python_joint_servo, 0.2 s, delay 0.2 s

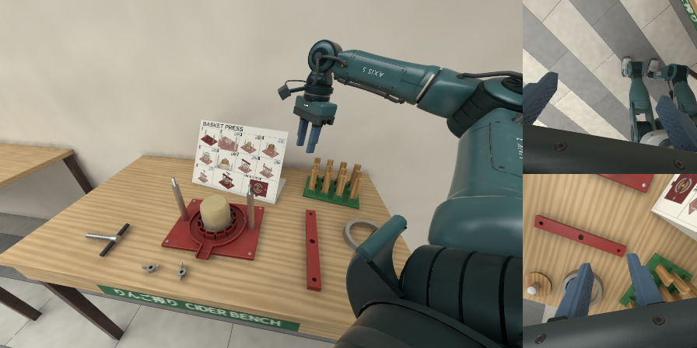R joints 141 70 -127 90 -69 99 -60, 426 -429 323, 2 10 -99, 98 -22 0, 39. L joints 128 67 -94 107 -64 115 37, 363 327 392, -1 -1 -100, -15 -99 1, 110. Torso joints 404. Base. Head -35 34. Camera 102 -51 551, 68 -48 -56, -58 -82 0
right.servo_j([2.458, 1.221, -2.221, 1.577, -1.203, 1.723, -1.048])
right.gripper.move(0.039)
left.servo_j([2.233, 1.162, -1.634, 1.859, -1.125, 2.006, 0.644])
left.gripper.move(0.110)
torso.move(0.404)
base.move(0.000, 0.000, 0.000)
head.move(-0.613, 0.594)

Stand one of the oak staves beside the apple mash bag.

right.servo_j([2.340, 1.273, -2.162, 1.472, -1.280, 1.615, -0.668])
left.servo_j([2.231, 1.164, -1.635, 1.862, -1.127, 2.004, 0.644])
torso.move(0.405)
